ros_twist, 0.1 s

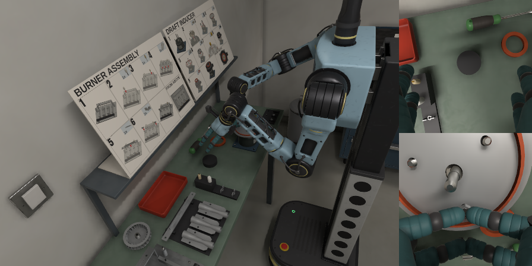R 438 -32 88, 8 -2 -100, 26 97 0, 0, tips 19 -8 109, 19 8 109, -19 6 108, -19 -6 107. L 447 186 185, 48 -12 -87, -25 -97 0, 112, tips 19 66 131, 19 -66 131, -19 -66 131, -19 66 132. Base. Camera 49 920 876, 42 -66 -62, -89 -44 -13

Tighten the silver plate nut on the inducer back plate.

right_twist: {linear: {x: -0.031, y: -0.026, z: -0.004}, angular: {x: 0.00, y: 0.00, z: -1.96}}
right_gripper: {position: 0.000}
right_thumb: {thumb_x: 0.000, thumb_y: 0.012, thumb_z: -0.008}
right_index: {index_x: 0.000, index_y: -0.005, index_z: -0.009}
right_middle: {middle_x: 0.000, middle_y: 0.000, middle_z: 0.000}
right_ring: {ring_x: 0.000, ring_y: 0.000, ring_z: 0.000}
left_twist: {linear: {x: 0.000, y: 0.000, z: 0.000}, angular: {x: 0.00, y: 0.00, z: 0.00}}
left_gripper: {position: 0.112}
left_thumb: {thumb_x: 0.000, thumb_y: 0.000, thumb_z: 0.000}
left_index: {index_x: 0.000, index_y: 0.000, index_z: 0.000}
left_middle: {middle_x: 0.000, middle_y: 0.000, middle_z: 0.000}
left_ring: {ring_x: 0.000, ring_y: 0.000, ring_z: 0.000}
cmd_vel: {linear: {x: 0.000, y: 0.000}, angular: {z: 0.00}}
